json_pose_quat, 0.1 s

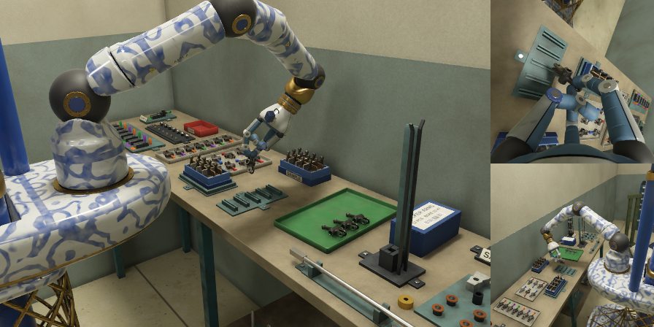R 475 21 119, -57 26 -78, 6 96 28, 15, tips 0 28 100, 8 4 143, -8 4 143. Base. Camera -178 -898 539, 53 77 -37, 81 -58 -4
{"arm": {"position": [0.475, 0.021, 0.119], "rotation": [0.302, 0.015, -0.942, -0.144], "gripper": 0.015, "thumb": [0.000, 0.028, 0.100], "index": [0.008, 0.004, 0.143], "middle": [-0.008, 0.004, 0.143]}, "base": [0.000, 0.000, 0.000]}

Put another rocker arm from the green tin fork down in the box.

{"arm": {"position": [0.468, 0.048, 0.124], "rotation": [0.304, 0.189, -0.917, -0.174], "gripper": 0.000, "index": [-0.003, 0.003, 0.138], "middle": [0.002, 0.002, 0.138]}}
